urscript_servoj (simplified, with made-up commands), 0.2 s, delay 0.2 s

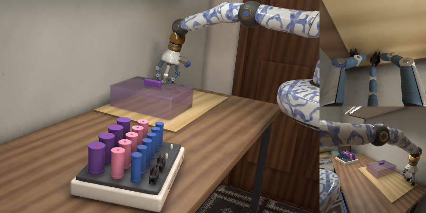R joints 10 77 4 34 1 57 -63, 760 -84 44, 22 5 -97, 58 80 17, 37, tips 0 -27 146, 25 15 145, -20 12 146. Torso joints 544. Base. Camera -3 1322 445, 46 -83 -31, -86 -50 6
servoj([0.1659, 1.3514, 0.0646, 0.5882, 0.0207, 0.9888, -1.0976])
rq_move(189)
set_thumb([0.000, -0.027, 0.146])
set_index([0.025, 0.015, 0.145])
set_middle([-0.020, 0.012, 0.146])
set_torso([0.544])
set_base([0.000, 0.000, 0.0000])

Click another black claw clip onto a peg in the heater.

servoj([0.1767, 1.3745, 0.0833, 0.5410, 0.0181, 1.0102, -1.1676])
set_thumb([0.000, -0.026, 0.147])
set_index([0.023, 0.013, 0.146])
set_middle([-0.022, 0.013, 0.146])
